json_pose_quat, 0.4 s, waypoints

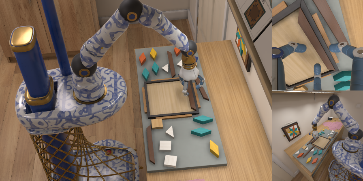R 529 14 864, 4 -1 -100, 54 -84 3, 57, tips 0 -36 138, 32 18 139, -32 18 139. Base. Camera 283 -1316 2230, 0 70 -71, 100 -6 -7
{"arm": {"position": [0.529, 0.014, 0.864], "rotation": [0.010, 0.960, 0.279, 0.019], "gripper": 0.057, "thumb": [0.000, -0.036, 0.138], "index": [0.032, 0.018, 0.139], "middle": [-0.032, 0.018, 0.139]}, "base": [0.000, 0.000, 0.000]}

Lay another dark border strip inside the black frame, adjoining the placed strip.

{"arm": {"position": [0.562, 0.037, 0.865], "rotation": [0.031, 0.867, 0.494, 0.063], "gripper": 0.060, "thumb": [0.000, -0.038, 0.139], "index": [0.033, 0.019, 0.140], "middle": [-0.033, 0.018, 0.140]}}
